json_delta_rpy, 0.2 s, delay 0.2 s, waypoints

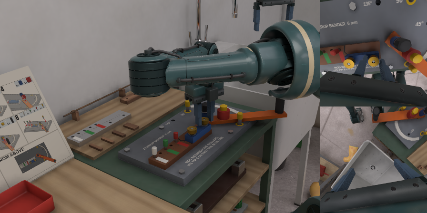R 481 1 264, 0 0 -100, 0 100 0, 110. L 274 331 57, 1 0 -100, 30 -96 1, 34. Base. Camera -681 700 581, 88 -21 -42, -26 -97 -5

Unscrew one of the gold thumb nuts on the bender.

{"right": {"position": {"x": -0.1, "y": -0.2, "z": 0.9}}, "left": {"position": {"x": 0.5, "y": 0.2, "z": -0.5}, "rotation": {"roll": 0.2, "pitch": -0.1, "yaw": -24.6}, "grip": 0.00}, "base": {"forward": 0.2, "left": 0.5, "turn_left": -0.1}}
